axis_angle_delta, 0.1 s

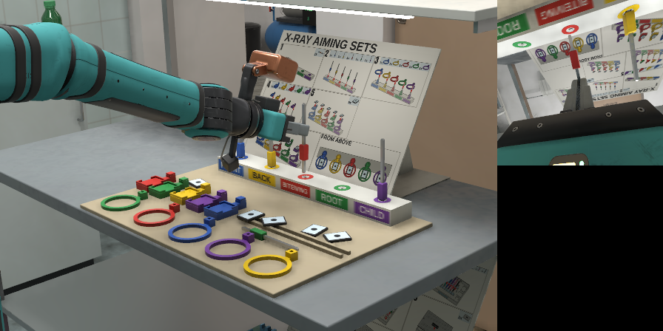R 684 394 136, 89 31 -33, -33 94 1, 4. Camera 92 -961 545, 32 90 -31, 94 -35 -4

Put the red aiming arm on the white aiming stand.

position: -0.1 0.4 0.1; rotation: -0.38 -0.32 0.87 1.4; gripper: 0.0
